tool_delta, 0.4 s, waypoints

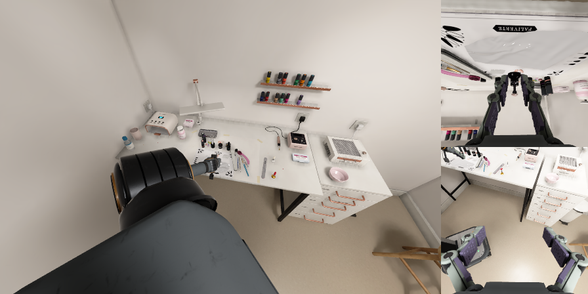R 531 581 -94, -10 62 78, 99 0 12, 106. L -29 787 588, 11 72 69, -99 0 15, 25. Camera 1600, 0 75 67, 100 0 0

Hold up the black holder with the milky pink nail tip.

R500500500500500500500 L514411428527510522490
